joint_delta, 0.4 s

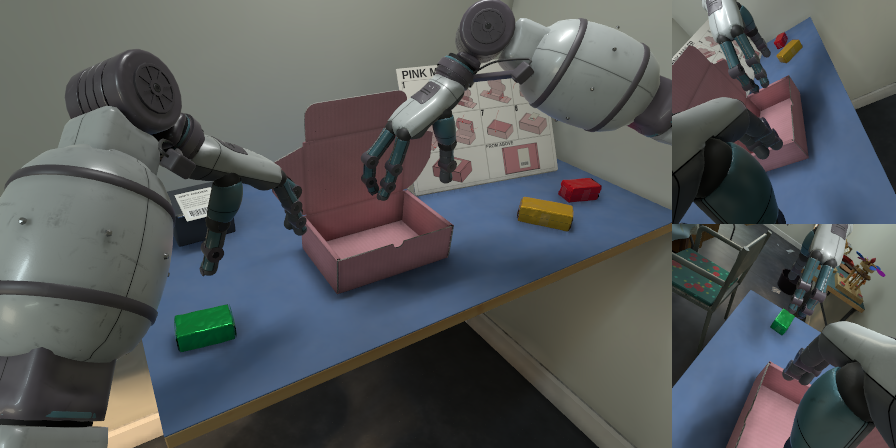R joints 107 36 -60 85 99 -80 -39, 798 -86 184, 0 0 -100, 9 100 0, 109, tips 22 -6 153, 29 120 156, 6 127 154. L joints 87 38 -30 94 85 -95 -36, 765 208 176, 1 -1 -100, -24 97 -1, 119, tips 21 14 152, 29 -130 153, 6 -130 154. Torso joints 361. Base. Camera 252 357 541, 74 -40 -54, -47 -88 0

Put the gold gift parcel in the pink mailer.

R490572503571438556662477t500512500i500492498m500486500 L501500500500500499501499t501499501i500500501m500500500 B500500500
